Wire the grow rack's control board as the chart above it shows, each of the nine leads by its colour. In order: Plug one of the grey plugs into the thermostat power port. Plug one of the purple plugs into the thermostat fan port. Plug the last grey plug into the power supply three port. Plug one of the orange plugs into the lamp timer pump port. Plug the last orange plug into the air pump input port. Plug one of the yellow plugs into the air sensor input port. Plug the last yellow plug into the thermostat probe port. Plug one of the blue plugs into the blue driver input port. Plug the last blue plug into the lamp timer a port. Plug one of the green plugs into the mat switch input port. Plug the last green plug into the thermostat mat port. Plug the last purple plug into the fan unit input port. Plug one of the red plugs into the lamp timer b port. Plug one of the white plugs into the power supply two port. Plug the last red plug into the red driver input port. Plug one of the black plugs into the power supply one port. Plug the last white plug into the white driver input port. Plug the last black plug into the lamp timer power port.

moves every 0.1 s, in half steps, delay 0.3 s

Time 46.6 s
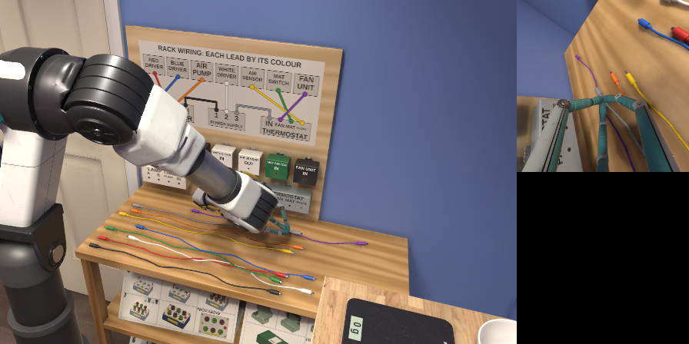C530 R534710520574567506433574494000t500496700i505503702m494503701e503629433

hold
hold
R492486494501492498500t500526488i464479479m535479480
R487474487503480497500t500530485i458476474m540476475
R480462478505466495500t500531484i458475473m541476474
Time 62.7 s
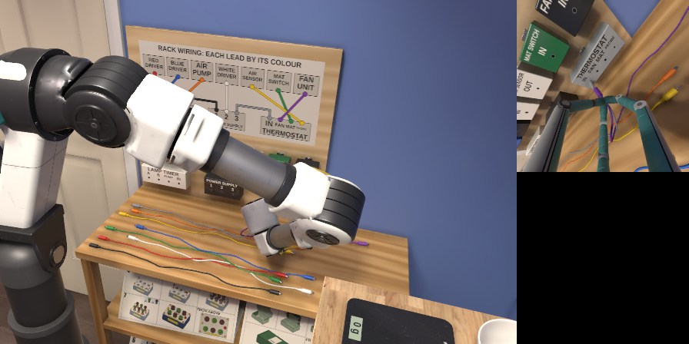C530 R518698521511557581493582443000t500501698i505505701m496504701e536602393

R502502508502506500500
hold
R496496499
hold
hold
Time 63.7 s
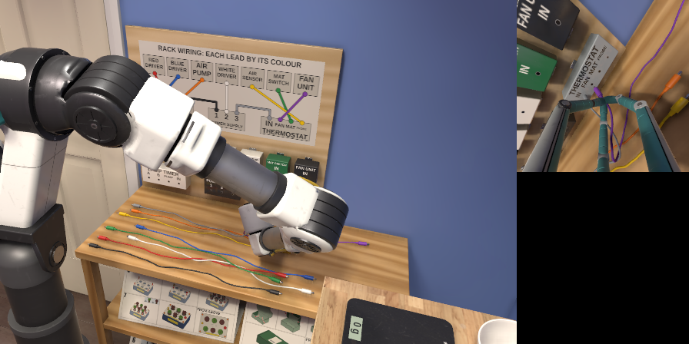C530 R523702527521555581486584447000t500501698i505505701m496504701e531611398

R503494514
hold
hold
R498496500
hold
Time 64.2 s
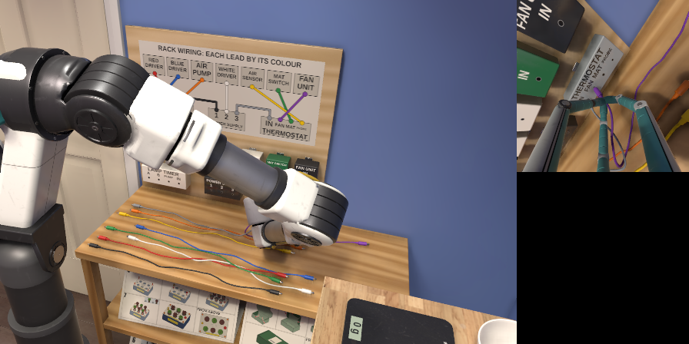C530 R525701532519557580486582445000t500501698i505505701m496504701e531610401

hold
R497496497
R496496493
R496496493498500499500
R495498495494500499500
R496498499492498502500
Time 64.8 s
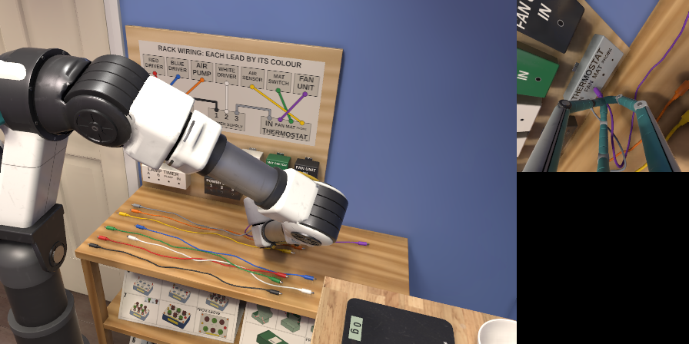C530 R525701532519557580486582445000t500501698i505505701m496505701e531610401

hold
R499496504
R499496506498500500500
R500496508
R499496506
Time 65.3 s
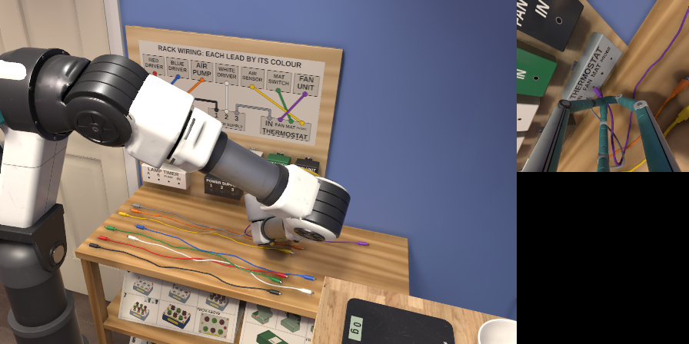C530 R525701531518560578486580442000t500501698i505505701m496505701e532608402

hold
R500496502
hold
hold
hold
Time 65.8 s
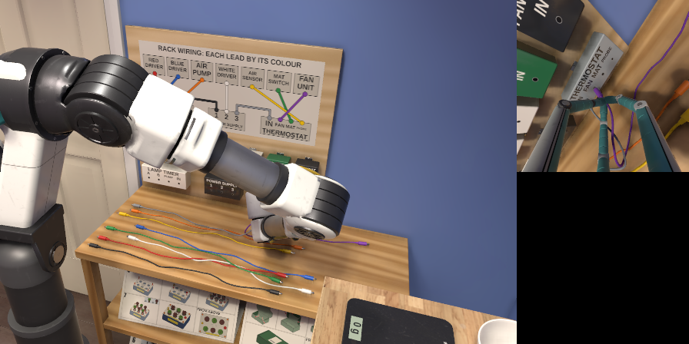C530 R525701532518561577486579441000t500501698i505505701m496505701e532608403

R499494502
R499492502
R501490506
R502490510
R504490516
R504490518
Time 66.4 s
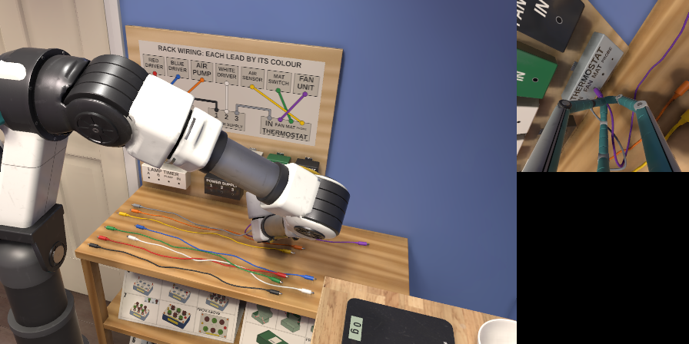C530 R525701532518561577486579441000t500501698i505505701m496505701e532608403

R507490521
R507490521
R507490523
R508492525
R508492525
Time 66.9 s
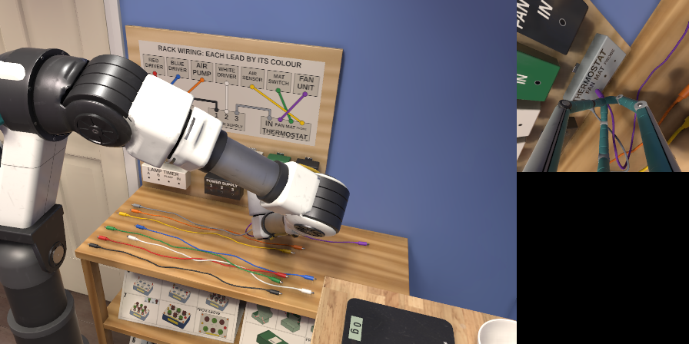C530 R526700534518561577486579440000t500502698i504506701m496506701e532608405

hold
hold
R503490512t500526487i461472475m541472474
R502490508t500513493i474479483m528479483
R501490504t500489500i499494494m502494494
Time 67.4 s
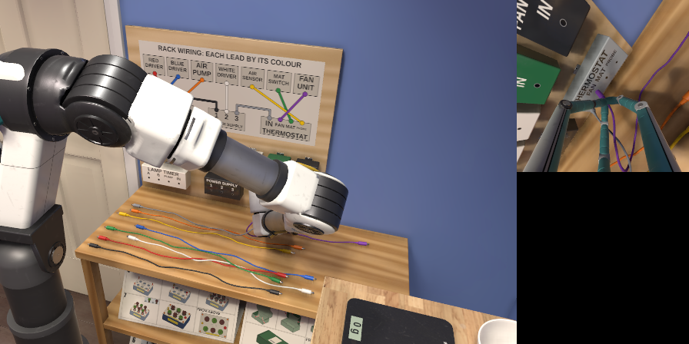C530 R526700536518562577486579440001t500503697i504508701m496507701e532608406

R500490498t500472502i517505498m483505498
R496484491t500472502i520507499m480508499
R490482476t500481502i519509502m481510501
R484472459i507504501m493504501
R481464445i501500500
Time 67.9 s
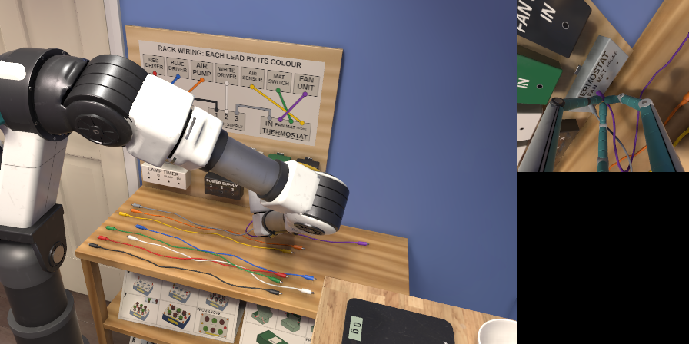C530 R527699536518561577486579441016t500484699i512508698m488507698e532607406

R478448431i499499500
R469438427500498500500
R444450454500488500500i499500500
R416474491499476502500
R387494526495466505500
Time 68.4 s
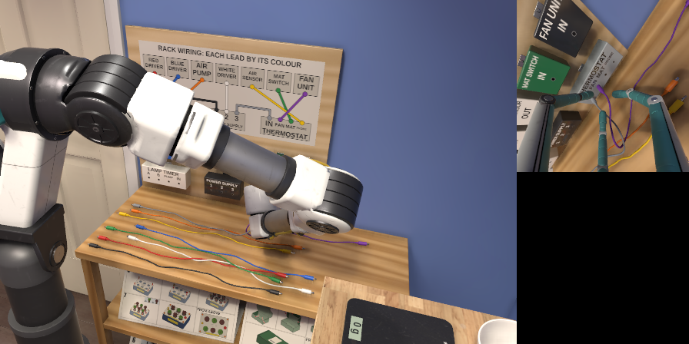C530 R523692525518561577486579441042t500473699i524513699m476514700e536601399

R368500541494460508500
R359500545494458508500
R356500544496456507500
R356500544496456509500
R356502544496458509500
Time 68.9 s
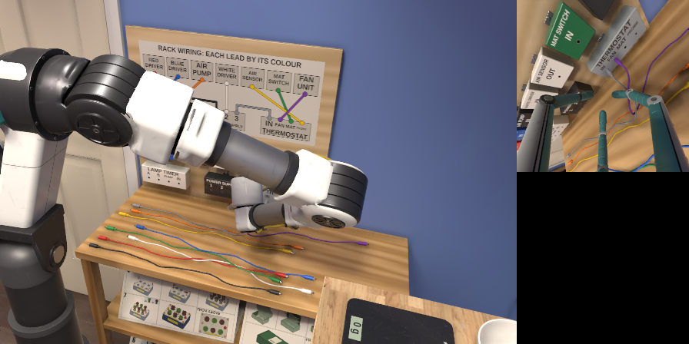C530 R501689525500563578496577437042t500473699i523514699m476514700e538598399

R357502546496458509500
R355502546497458507500
R355502546500456502500
R354504544501454498500
R354506544503454495500
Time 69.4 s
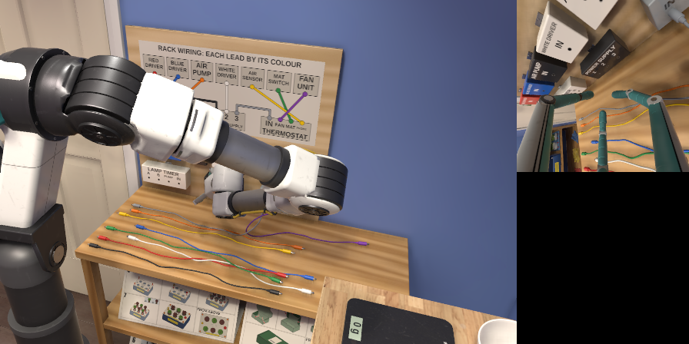C530 R471689534475564572511576436041t500473699i523514699m476514700e533603414

R359510545505456495500
R368520541504462493500
R383528536502468491500
R408538528502478491500
R433540522500486492500
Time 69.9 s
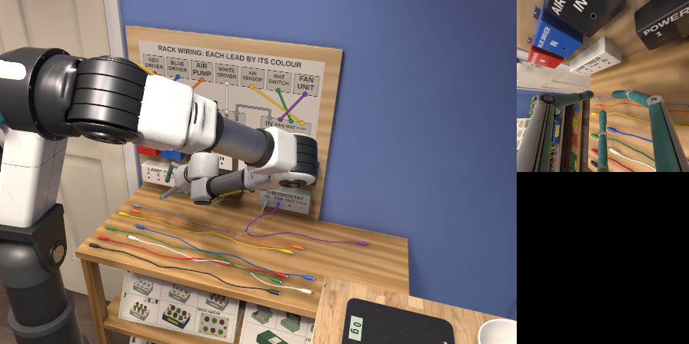C530 R435692544451564560534577446041t500473699i523514699m476514700e523603438

R460532512500490492500
R479518505500492492500
hold
hold
hold
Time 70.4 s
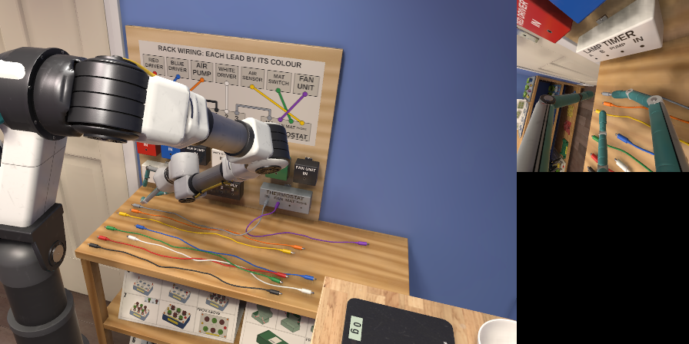C530 R418699549447566553545575452041t500473699i523514699m476514700e510605454

R490524517500490500500t500503500i498499500m503498499
R482552537500478500500t500505500i496498500m505497499
R476576549500470500500t500505500i496498500m505497500
R478578546502470500500t500505500i496498500m504498500
R484566528502478500500t500505500i496498500m504498500e417532534
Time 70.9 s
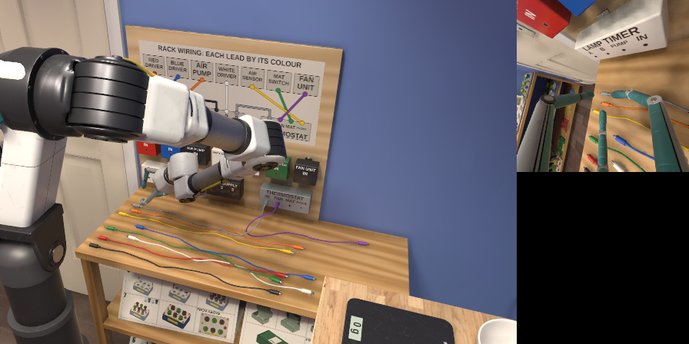C530 R417703551445567550549574454039t500474699i522513699m478513699e508605456

R491548514502486500500t500505500i496498500m504498500e437526521
R497526505t500505500i496497500m504498500e465516510
R498514499500498498500t500505500i496497500m504498500e482512502
Rt500505500i496498500m504498500
R497504495t500505500i496499500m504499500
